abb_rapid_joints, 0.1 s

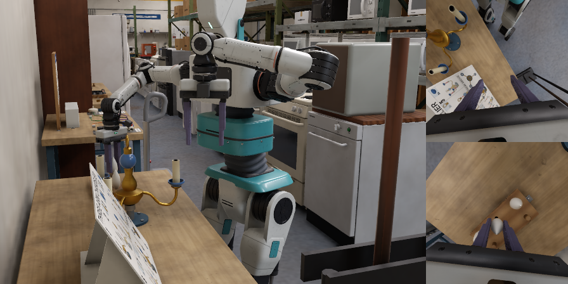R joints 79 91 -102 119 -102 69 -76, 315 -426 85, 0 0 -100, 96 27 0, 33. L joints 112 60 -91 117 -72 101 -77, 380 260 329, 0 0 -100, -71 71 0, 78. Torso joints 395. Base. Camera 1129 1210 597, -62 -76 -22, -77 63 0
T_ROB_R: MoveAbsJ [78.8,90.8,-102.2,119.0,-101.6,69.4,-75.7], vmax, fine, tool0;
T_ROB_R: g_MoveTo 33.1;
T_ROB_L: MoveAbsJ [112.3,60.0,-91.2,116.7,-71.8,100.9,-76.8], vmax, fine, tool0;
T_ROB_L: g_MoveTo 77.9;
Set_torso [394.6];
Set_base [0.0,0.0,0.0];

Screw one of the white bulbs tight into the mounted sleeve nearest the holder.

T_ROB_R: MoveAbsJ [82.5,90.2,-96.4,121.7,-97.2,78.0,-81.6], vmax, fine, tool0;
T_ROB_R: g_MoveTo 25.0;
T_ROB_L: MoveAbsJ [112.3,60.0,-91.2,116.6,-71.8,100.9,-76.8], vmax, fine, tool0;
